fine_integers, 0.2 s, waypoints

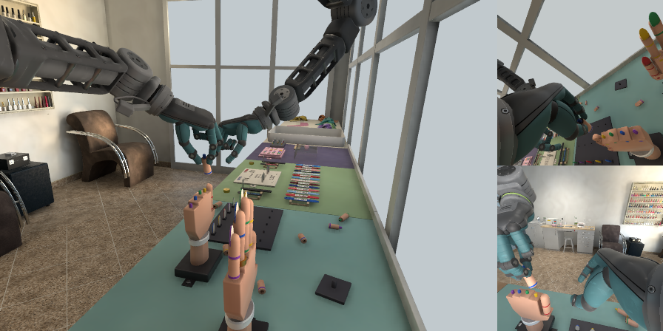R 91 -147 235, -14 55 -82, 87 47 17, 17, tips 15 25 124, 15 69 125, 6 45 70, -10 40 64. L 24 -52 261, 11 -30 -95, 58 79 -19, 9, tips 15 -34 124, 23 -57 126, 6 -58 125, -10 -41 58. Camera -503 283 425, 72 -63 -28, -66 -75 2
9130,-14739,23522,-13016,-23227,-6080,1655,1539,2536,12375,1521,6898,12514,616,4483,6998,-992,4022,6400,2402,-5175,26060,8694,27915,-3842,857,1498,-3408,12441,2347,-5706,12584,570,-5824,12517,-1023,-4104,5767

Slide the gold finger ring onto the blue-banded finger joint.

11409,-14758,22766,-12882,-23427,-5883,1707,1548,2442,12393,1512,6861,12506,668,4522,7164,-994,4032,6570,1621,-3521,25806,9481,28636,-2367,0,1598,-4708,12041,2247,-5006,12284,566,-5319,12312,-1021,-4129,5641
